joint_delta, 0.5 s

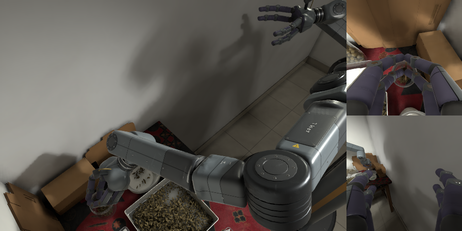R joints -30 30 18 142 -87 50 -141, 462 -92 365, 58 80 -15, 81 -58 1, 151, tips 22 -87 176, 22 87 176, -22 87 176, -22 -87 176. L joints 41 105 -69 94 -131 56 5, 431 824 126, 15 69 -71, 98 -20 0, 0, tips 22 8 175, 22 -8 176, -22 -10 177, -22 10 177. Torso joints 622. Camera 40 822 965, 45 -40 -80, -67 -74 0

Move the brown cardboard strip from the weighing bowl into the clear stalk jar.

L500500500500500500500521t500512500i500488500m500492499r500508499
